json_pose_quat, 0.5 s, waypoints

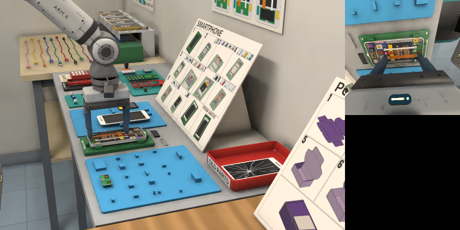R 458 46 34, 0 6 -100, -100 -3 -1, 85. Base. Camera 309 -1012 492, 27 89 -37, 96 -30 0
{"arm": {"position": [0.458, 0.046, 0.034], "rotation": [0.022, -0.716, 0.697, 0.019], "gripper": 0.085}, "base": [0.000, 0.000, 0.000]}

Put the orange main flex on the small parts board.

{"arm": {"position": [0.467, 0.008, 0.063], "gripper": 0.081}}
